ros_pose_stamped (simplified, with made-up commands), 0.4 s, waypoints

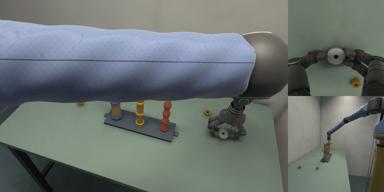R -166 -1047 16, 1 1 -100, 87 49 1, 41, tips 0 -34 159, 15 30 160, -15 30 160. Base. Camera -330 -358 859, 51 -49 -71, -68 -74 2
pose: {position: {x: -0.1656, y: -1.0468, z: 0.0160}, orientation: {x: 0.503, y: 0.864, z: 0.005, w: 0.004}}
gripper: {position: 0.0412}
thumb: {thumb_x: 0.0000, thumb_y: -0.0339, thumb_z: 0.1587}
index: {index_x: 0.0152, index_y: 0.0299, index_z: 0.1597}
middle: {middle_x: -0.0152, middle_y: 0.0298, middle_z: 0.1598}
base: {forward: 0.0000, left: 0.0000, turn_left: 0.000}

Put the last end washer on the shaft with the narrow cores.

pose: {position: {x: -0.1331, y: -1.0156, z: 0.0996}, orientation: {x: 0.503, y: 0.864, z: 0.007, w: 0.004}}
gripper: {position: 0.0264}
thumb: {thumb_x: 0.0000, thumb_y: -0.0304, thumb_z: 0.1575}
index: {index_x: 0.0152, index_y: 0.0270, index_z: 0.1589}
middle: {middle_x: -0.0152, middle_y: 0.0264, middle_z: 0.1589}
base: {forward: 0.0001, left: 0.0000, turn_left: 0.000}
